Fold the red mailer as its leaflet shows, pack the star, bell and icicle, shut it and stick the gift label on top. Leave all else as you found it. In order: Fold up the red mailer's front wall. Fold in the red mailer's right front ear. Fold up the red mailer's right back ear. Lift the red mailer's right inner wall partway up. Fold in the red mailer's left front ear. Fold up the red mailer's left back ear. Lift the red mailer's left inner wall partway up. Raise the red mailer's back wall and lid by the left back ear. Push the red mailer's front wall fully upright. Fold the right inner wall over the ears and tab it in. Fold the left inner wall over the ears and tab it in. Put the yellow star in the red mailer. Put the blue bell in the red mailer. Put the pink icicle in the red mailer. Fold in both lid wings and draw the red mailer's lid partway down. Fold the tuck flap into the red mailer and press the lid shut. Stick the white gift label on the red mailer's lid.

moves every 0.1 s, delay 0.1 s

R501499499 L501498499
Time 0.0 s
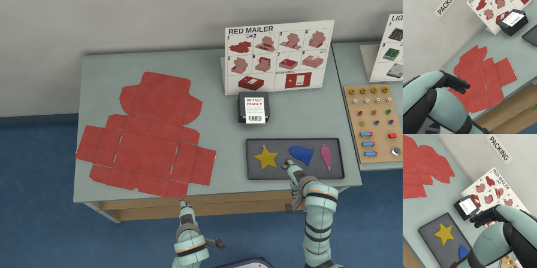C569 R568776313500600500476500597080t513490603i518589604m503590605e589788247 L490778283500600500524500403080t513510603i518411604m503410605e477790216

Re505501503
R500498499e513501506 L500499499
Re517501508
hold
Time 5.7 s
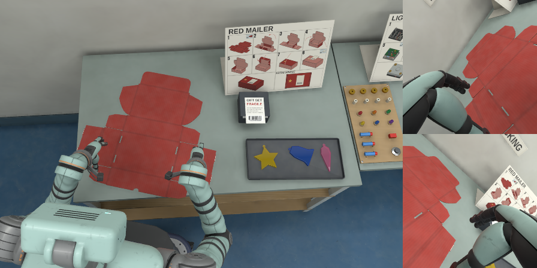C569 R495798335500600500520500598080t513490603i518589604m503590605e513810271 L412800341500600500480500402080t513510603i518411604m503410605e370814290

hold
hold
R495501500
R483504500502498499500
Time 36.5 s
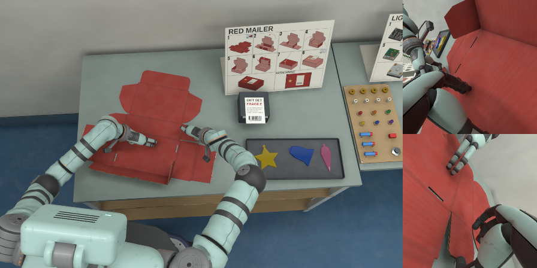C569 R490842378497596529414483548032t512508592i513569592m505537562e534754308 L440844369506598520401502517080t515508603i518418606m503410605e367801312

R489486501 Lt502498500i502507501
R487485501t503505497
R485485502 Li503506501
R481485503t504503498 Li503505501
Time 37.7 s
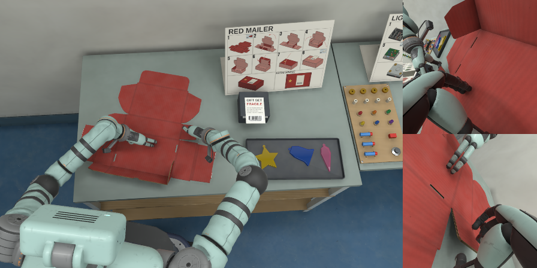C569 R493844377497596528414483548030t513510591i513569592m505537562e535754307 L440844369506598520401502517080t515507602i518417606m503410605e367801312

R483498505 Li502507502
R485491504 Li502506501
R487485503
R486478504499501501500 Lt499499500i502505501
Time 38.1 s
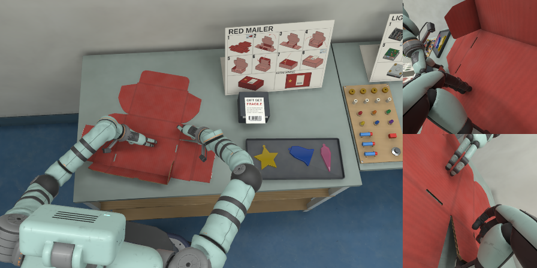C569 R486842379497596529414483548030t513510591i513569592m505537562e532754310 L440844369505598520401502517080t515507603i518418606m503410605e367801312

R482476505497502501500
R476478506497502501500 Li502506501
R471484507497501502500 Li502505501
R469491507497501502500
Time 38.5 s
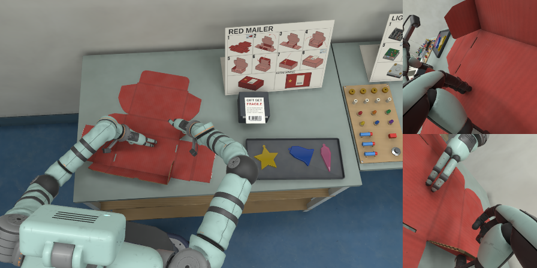C569 R477834381496597525415483551030t513510591i513569592m505537562e528747313 L440844369505598520401502517080t515507603i518418606m503410605e367801312

R468499507498501501500
R469508507
R472514506
R478517504t500501500 Lt499499500
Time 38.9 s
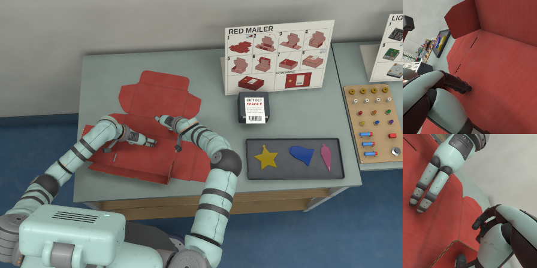C569 R462836385495597523416483552030t513510591i513569592m505537562e514749318 L440844369505598520401502517080t515507603i518417606m503410605e367801312

R484518503 Li502505501
R490517502
R495513501
hold
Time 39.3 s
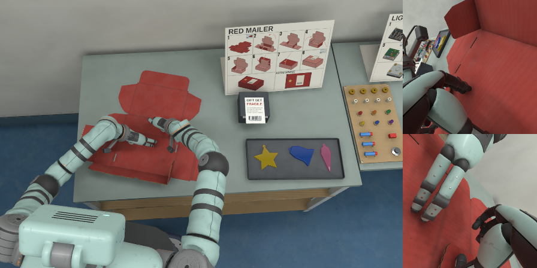C569 R457843385495597523416483552029t513510591i513569592m505537562e508755318 L440844369505598520401502517080t515507603i517417606m503410605e367801312

Lt498499500
hold
hold
Rt501499500
R503493499
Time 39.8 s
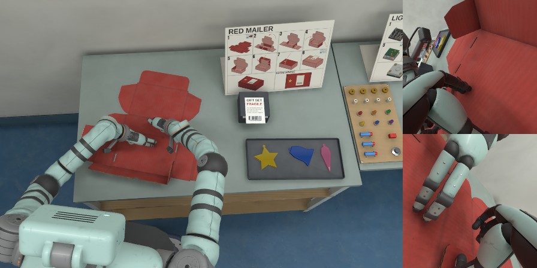C569 R457843386495597523416483552029t513511591i513569592m505537562e507757318 L440844369505598520401502517080t515507603i517417606m503410605e367801312

R510479498
R520470496 Li502506501
R530471494t499500500
R537477493
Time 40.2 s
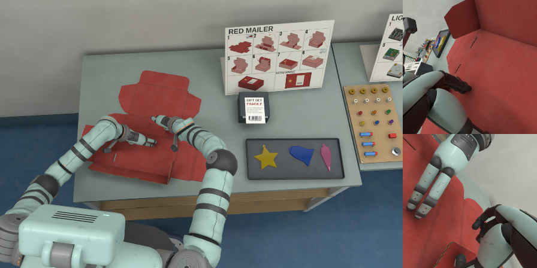C569 R465833384495597524416483552030t513510591i513569592m505537562e518746317 L440844369505598520401502517080t515507603i517417606m503410605e367801312

R541484492 Li502507502
R538488483
R531491465499499500500 Lt498499500i502507501
R530497455497496501500 Li502506501
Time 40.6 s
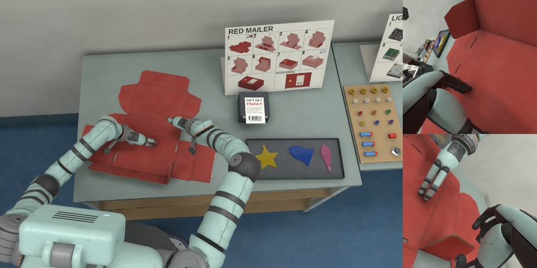C569 R480827378495597524416483552030t513510591i513569592m505537562e529741313 L440844369505598520401502517080t515507603i517418606m503410605e367801312

R538510457494491503500 Lt497498500i502505501
R545521462492488504500
R548526466491487504500 Li503505501
R539522473493489503500
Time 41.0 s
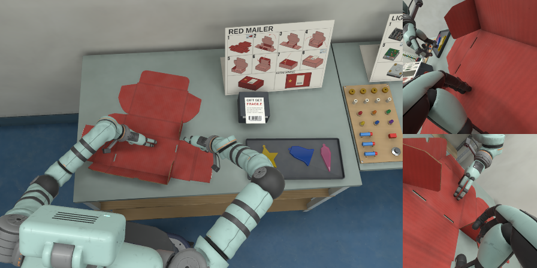C569 R500834357487598513410483539030t513510591i513569592m505537562e545741301 L440844368506598520401502517080t514507603i517417606m503410605e367801312

R519511486496494502500 Li503504501
hold
R500500500 Lt499499500
hold
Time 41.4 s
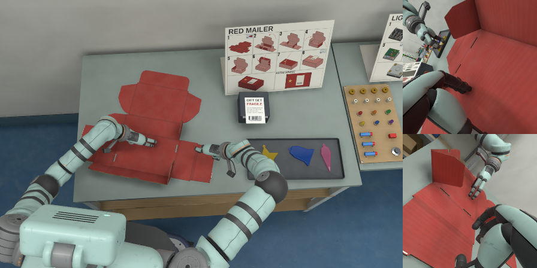C569 R504837354484598509408482535030t513510591i513569592m505537562e547742300 L440844369506598520401502517080t513506603i517417606m503410605e367801312

hold
Li503504500
Li503503500
Lt500499500
hold
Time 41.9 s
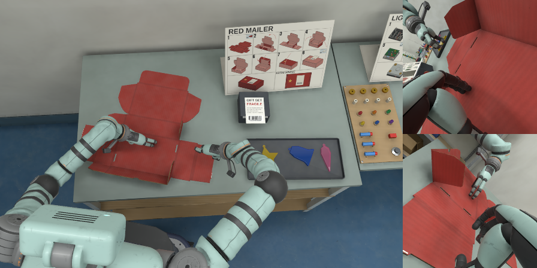C569 R505837354485598509408483535030t513510591i513569592m505537562e546742300 L440844369506598520401502517080t513506602i518417605m503410605e367801312

Li503504501
Li503505502
R502505499499499500500 Li502506502
R508518495498497500500 Li502507502
R511526494498497500500
R506521496499498500500
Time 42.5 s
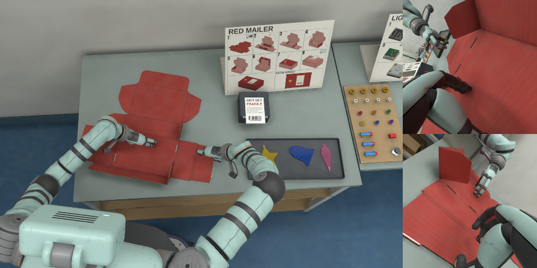C569 R507844352484599506407483532030t513510591i513569592m505537562e545748301 L440844369506598520401502517080t513506602i518417606m503410605e367801312

R501511499 Lt501499501
R496504501 Li502506501
R494502501 Li503505501
R493502502 Lt501499500
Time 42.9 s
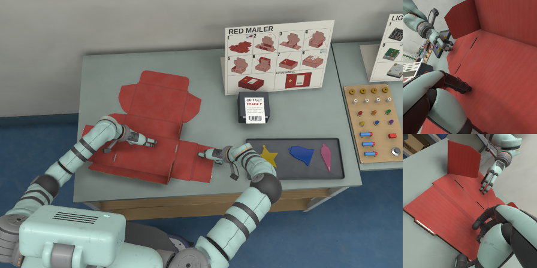C569 R507847352485599506407484532030t512510591i513569592m505537562e544750301 L440844368506598520401502517080t513506603i517418606m503410605e367801312

R493501502
R495501501t501500500 Li503504501
R496500501 Lt501499500
R497497500
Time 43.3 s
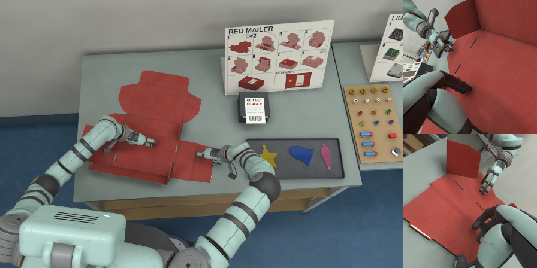C569 R506847352485599506407484532031t512509591i513569592m505537562e544750302 L440844369506598520401502517080t513506603i518418606m503410605e367801312

R497494500 Lt502499500i503503500
R496492501
R496490501
R496488500t501503499 Li502506502
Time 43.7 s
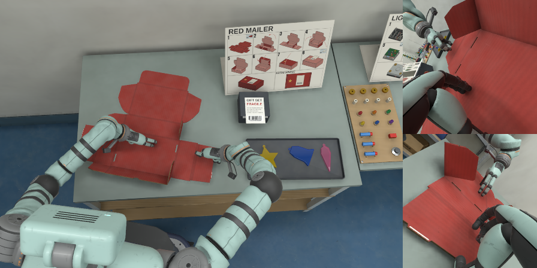C569 R505844352484599506407483532032t513508591i513569592m505537562e544748302 L440844369506598520401502517080t513507602i518417605m503410605e367801312

R495487500
R493487501 Li502507502
R491485502 Li502504501
R488484502t501504499 Li502503500
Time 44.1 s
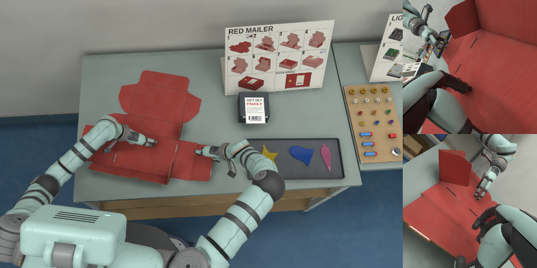C569 R504840352485599506407484532032t513508591i513569592m505537562e545744301 L440844369506598520401503517080t514507602i518418606m503410605e367801312

R485483503
R482483503t501505498 Li502502500
R484486502 Li502503501
R497491500
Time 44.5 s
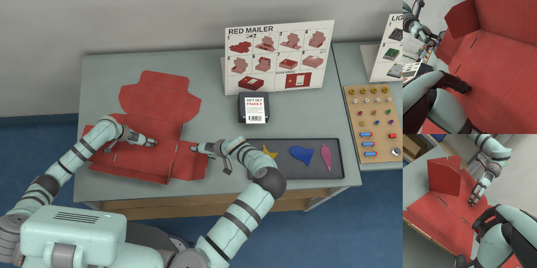C569 R499832353485599506407484532029t513511590i513569592m505537562e544737302 L440844369506598520401502517080t513506602i517417606m503410605e367801312

R511501498e502500498 Lt502499501
R523516496t500498500
R524527496t499497501
R515532497 Lt503500500i502503500
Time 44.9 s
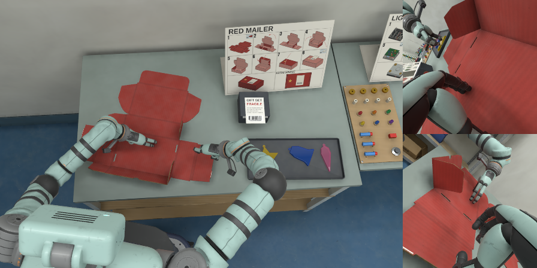C569 R505836352484599506407483532027t514512590i513569592m505537562e545739301 L440844369505598520401502517079t513506603i517417606m503410605e367801312

R501527500
R486514503t500499500
R479499504
R482483503 Li502504501
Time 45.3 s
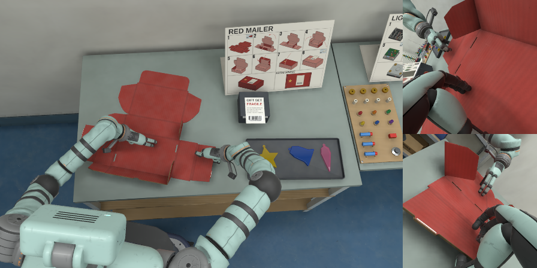C569 R504846352484599505407483532030t513510591i513569592m505537562e544749302 L440844369505598520401502517080t514506603i518417605m503410605e367801312

R486470503 Li502505501
R483459504 Lt503500500i502506502
R476454505 Li502507502
R469457506 Li502507502
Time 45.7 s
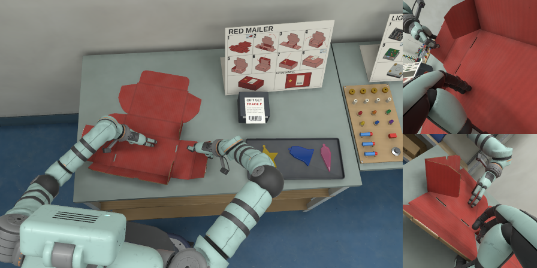C569 R496831354484599506407483532030t513510591i513569592m505537562e543739303 L440844369506598520402502517080t514506603i518417606m503410605e367801312

R463463507 Li502508502
R458470508 Li502507501
R454478509
R452486510
